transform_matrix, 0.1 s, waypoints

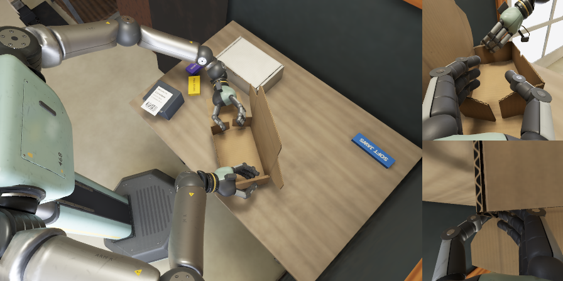R 592 -158 86, 82 -4 -57, 5 100 1, 15, tips 0 -18 144, 23 16 146, 0 15 146, -23 14 147. L 585 62 96, -4 -100 -8, -97 6 -24, 41, tips 0 30 145, 23 -28 147, 0 -29 147, -23 -29 146. Base. Camera 496 -374 967, 0 41 -91, 96 -25 -11
right matrix: -0.568 0.049 0.822 0.592 0.033 0.999 -0.037 -0.158 -0.823 0.006 -0.569 0.086; gripper: 0.015; thumb: 0.000 -0.018 0.144; index: 0.023 0.016 0.146; middle: 0.000 0.015 0.146; ring: -0.023 0.014 0.147
left matrix: -0.248 -0.968 -0.041 0.585 -0.063 0.058 -0.996 0.062 0.967 -0.245 -0.075 0.096; gripper: 0.041; thumb: 0.000 0.030 0.145; index: 0.023 -0.028 0.147; middle: 0.000 -0.029 0.147; ring: -0.023 -0.029 0.146
base: 0.000 0.000 0.000

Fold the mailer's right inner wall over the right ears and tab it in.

right matrix: -0.575 0.047 0.817 0.593 0.027 0.999 -0.039 -0.160 -0.818 0.000 -0.575 0.085; gripper: 0.008; thumb: 0.000 -0.014 0.144; index: 0.023 0.012 0.146; middle: 0.000 0.011 0.146; ring: -0.023 0.009 0.147
left matrix: -0.228 -0.973 -0.043 0.583 -0.059 0.058 -0.997 0.063 0.972 -0.225 -0.071 0.086; gripper: 0.044; thumb: 0.000 0.033 0.144; index: 0.023 -0.027 0.146; ring: -0.023 -0.029 0.147
base: 0.000 0.000 -0.001
